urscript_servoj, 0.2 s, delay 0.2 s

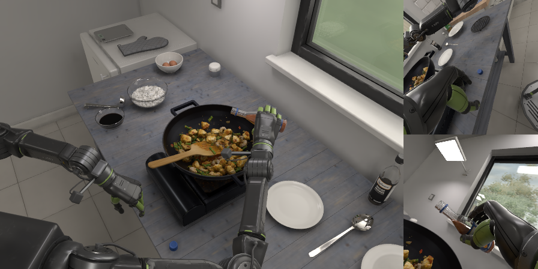R joints 36 62 -23 78 -133 1 -158, 662 -498 283, 88 5 -46, 47 -7 88, 37, tips 18 15 125, 21 68 126, 3 66 126, -12 65 121, -28 59 109. L joints 84 8 -89 107 -102 56 -169, 319 -155 135, -1 0 -100, -1 100 0, 30, tips 15 -16 124, 15 -78 125, 7 -44 74, -10 -40 66, -21 -39 59. Torso joints 459. Camera -163 -491 984, 70 16 -69, 22 -98 -1
servoj([0.6313, 1.0749, -0.4076, 1.3600, -2.3152, 0.0127, -2.7641]) # right
rq_move(156) # right
set_thumb([0.018, 0.015, 0.125]) # right
set_index([0.021, 0.068, 0.126]) # right
set_middle([0.003, 0.066, 0.126]) # right
set_ring([-0.012, 0.065, 0.121]) # right
set_little([-0.028, 0.059, 0.109]) # right
servoj([1.4589, 0.1460, -1.5472, 1.8677, -1.7853, 0.9704, -2.9505]) # left
rq_move(175) # left
set_thumb([0.015, -0.016, 0.124]) # left
set_index([0.015, -0.078, 0.125]) # left
set_middle([0.007, -0.044, 0.074]) # left
set_ring([-0.010, -0.040, 0.066]) # left
set_little([-0.021, -0.039, 0.059]) # left
set_torso([0.459])

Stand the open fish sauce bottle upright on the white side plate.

servoj([0.5833, 1.0054, -0.2712, 1.3844, -2.2845, 0.0948, -2.7051]) # right
rq_move(195) # right
set_thumb([0.019, 0.062, 0.108]) # right
set_index([0.020, 0.042, 0.117]) # right
set_middle([0.004, 0.051, 0.120]) # right
set_ring([-0.012, 0.062, 0.120]) # right
set_little([-0.027, 0.058, 0.108]) # right
set_thumb([0.015, -0.015, 0.124]) # left
set_middle([0.006, -0.044, 0.073]) # left
